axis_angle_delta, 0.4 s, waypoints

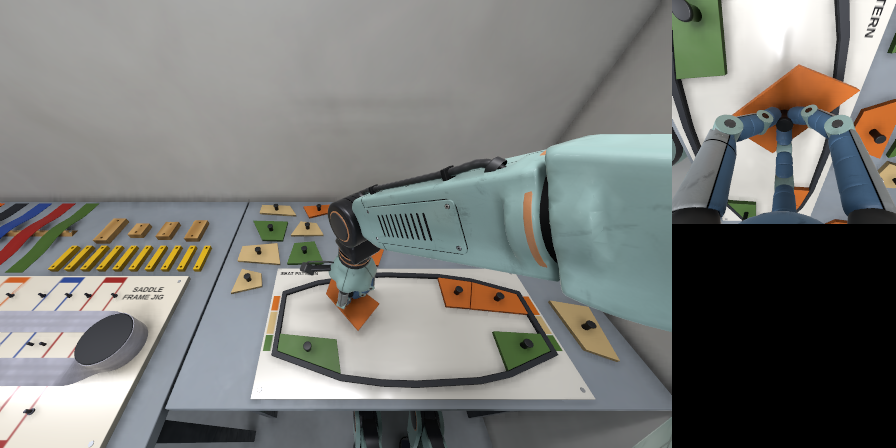R 312 178 74, 0 1 -100, 89 -45 0, 9, tips 0 -12 146, 11 7 146, -10 6 147. Base. Head 0 46. Camera 67 210 562, 70 0 -72, 0 -100 0

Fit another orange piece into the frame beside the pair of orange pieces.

position: 3.3 -13.8 -0.1; rotation: -0.02 -0.01 1.00 28.9; gripper: 0.0; thumb: 0.0 1.1 -0.5; index: -1.3 -0.7 -0.7; middle: 1.4 -0.9 -0.8
base: 0.0 0.0 0.0
